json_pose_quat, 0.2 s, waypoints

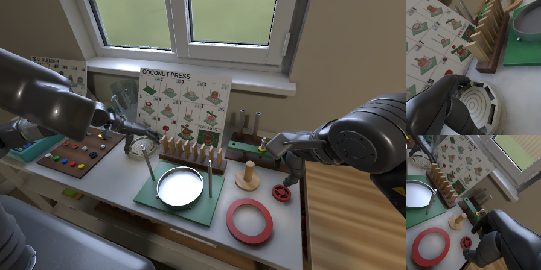R 415 -284 958, 0 0 -100, 90 44 0, 21, tips 15 22 124, 15 72 125, 6 43 74, -10 40 66, -21 39 60. L 553 236 757, 1 -1 -100, -71 71 -1, 96, tips 16 18 120, 21 -114 120, 4 -113 122, -13 -111 119, -28 -105 102. Base. Camera 112 -221 1288, 71 29 -64, 35 -94 -4
{"right": {"position": [0.415, -0.284, 0.958], "rotation": [0.001, -0.531, -0.847, -0.001], "gripper": 0.021, "thumb": [0.015, 0.022, 0.124], "index": [0.015, 0.072, 0.125], "middle": [0.006, 0.043, 0.074], "ring": [-0.010, 0.040, 0.066], "little": [-0.021, 0.039, 0.060]}, "left": {"position": [0.553, 0.236, 0.757], "rotation": [0.003, -0.383, 0.924, -0.007], "gripper": 0.096, "thumb": [0.016, 0.018, 0.120], "index": [0.021, -0.114, 0.120], "middle": [0.004, -0.113, 0.122], "ring": [-0.013, -0.111, 0.119], "little": [-0.028, -0.105, 0.102]}, "base": [0.000, 0.000, 0.000]}

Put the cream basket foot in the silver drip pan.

{"right": {"thumb": [0.015, 0.021, 0.125], "index": [0.015, 0.072, 0.126], "middle": [0.006, 0.044, 0.074], "ring": [-0.010, 0.040, 0.065], "little": [-0.021, 0.039, 0.059]}, "left": {"position": [0.553, 0.235, 0.756], "rotation": [0.005, -0.383, 0.924, -0.009], "thumb": [0.014, 0.004, 0.123], "index": [0.020, -0.102, 0.124], "middle": [0.004, -0.106, 0.123], "ring": [-0.012, -0.107, 0.121]}}
